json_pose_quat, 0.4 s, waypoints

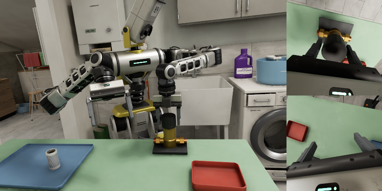R 499 -255 220, 55 -4 -84, -7 -100 0, 110. L 416 -13 121, -1 0 -100, 55 83 0, 69. Base. Camera 1081 -359 443, -91 34 -26, 37 92 -9
{"right": {"position": [0.499, -0.255, 0.220], "rotation": [0.011, 0.957, -0.036, 0.287], "gripper": 0.110}, "left": {"position": [0.416, -0.013, 0.121], "rotation": [0.003, -0.290, -0.957, 0.001], "gripper": 0.069}, "base": [0.000, 0.000, 0.000]}

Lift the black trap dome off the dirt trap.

{"left": {"rotation": [0.003, -0.342, -0.940, 0.001], "gripper": 0.048}}
